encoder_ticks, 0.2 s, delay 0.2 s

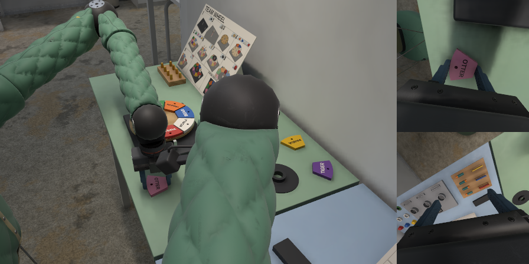R joints 119 59 -91 119 -65 103 -110, 598 -268 287, 0 0 -100, 11 99 0, 110. L joints 109 47 -109 135 95 -77 -7, 534 134 14, 0 0 -100, 100 -3 0, 56. Torso joints 489. Base. Camera 474 -559 706, 21 77 -60, 97 -26 -1
3406,2714,1014,3406,1311,3219,796,110,3285,2588,803,3584,3126,1167,1971,56,489,0,0,2048

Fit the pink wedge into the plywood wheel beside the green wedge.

3406,2715,1014,3407,1311,3219,797,110,3305,2603,808,3589,3150,1156,1941,46,489,0,0,2048
